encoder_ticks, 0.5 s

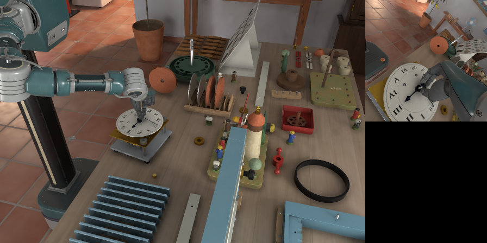R joints 86 55 -101 92 125 -62 -77, 498 -159 938, 0 1 -100, -19 98 1, 7, tips 13 35 124, 24 58 126, 6 58 126, -10 43 56, -22 42 51. Torso joints 733. Base. Camera 888 -1004 1622, -21 76 -62, 97 25 -2
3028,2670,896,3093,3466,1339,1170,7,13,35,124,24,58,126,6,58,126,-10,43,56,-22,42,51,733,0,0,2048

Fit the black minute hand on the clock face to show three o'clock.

3025,2671,895,3093,3465,1340,1169,17,13,29,124,24,64,125,6,64,125,-10,43,57,-22,42,52,733,0,0,2048
